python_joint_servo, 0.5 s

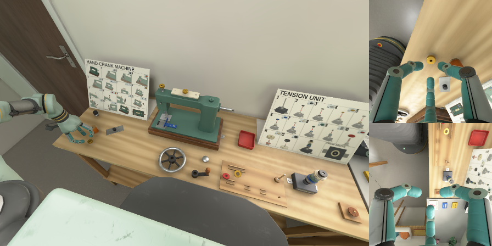R joints 146 74 -122 132 -105 120 -134, 304 -348 397, 0 0 -100, 86 -51 0, 40, tips 0 -28 133, 24 14 133, -24 14 133. L joints 76 77 -116 63 -80 63 18, 370 637 60, 6 -13 -99, 51 86 -9, 35, tips 0 26 147, 22 -13 147, -22 -13 147. Torso joints 464. Base. Head 16 51. Camera 98 22 695, 61 17 -77, 27 -96 0
right.servo_j([2.554, 1.284, -2.131, 2.308, -1.841, 2.094, -2.344])
right.gripper.move(0.040)
right.move_thumb(0.000, -0.028, 0.133)
right.move_index(0.024, 0.014, 0.133)
right.move_middle(-0.024, 0.014, 0.133)
left.servo_j([1.330, 1.336, -2.019, 1.094, -1.392, 1.102, 0.309])
left.gripper.move(0.035)
left.move_thumb(0.000, 0.026, 0.147)
left.move_index(0.022, -0.013, 0.147)
left.move_middle(-0.022, -0.013, 0.147)
torso.move(0.464)
base.move(0.000, 0.000, 0.000)
head.move(0.276, 0.883)

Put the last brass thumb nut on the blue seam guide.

right.move_middle(-0.025, 0.014, 0.132)
left.servo_j([1.214, 1.281, -1.995, 1.018, -1.283, 1.018, 0.268])
left.move_middle(-0.023, -0.013, 0.147)
